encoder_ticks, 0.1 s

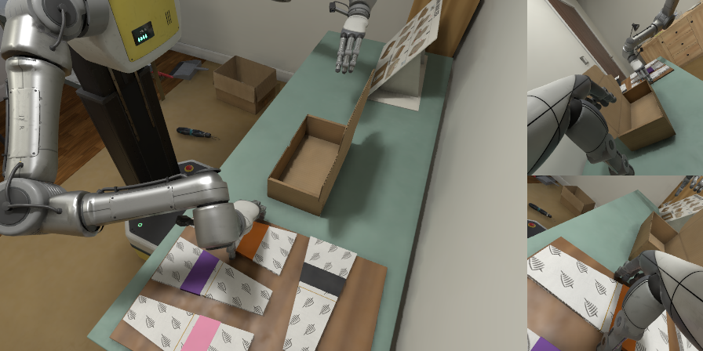R joints 25 53 -28 103 90 -77 -59, 541 -294 822, 0 0 -100, -4 100 0, 104, tips 8 -12 132, 25 114 134, 6 115 134, -12 115 130. L joints 29 59 -15 104 114 -67 -51, 595 262 1003, 8 -41 -91, -16 89 -42, 104, tips 9 11 133, 25 -111 135, 6 -113 134, -11 -114 131. Torso joints 752. Base. Camera 771 -633 1525, -29 58 -76, 90 44 0
2328,2654,1725,3224,3072,1177,1375,104,8,-12,132,25,114,134,6,115,134,-12,115,130,2380,2719,1874,3229,3348,1281,1466,104,9,11,133,25,-111,135,6,-113,134,-11,-114,131,752,0,0,2048

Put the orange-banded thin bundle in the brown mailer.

2328,2655,1725,3225,3071,1178,1376,104,9,-10,133,25,111,135,6,114,135,-11,114,131,2380,2719,1875,3229,3348,1281,1466,104,9,11,132,25,-113,134,6,-113,134,-11,-114,131,752,0,0,2048
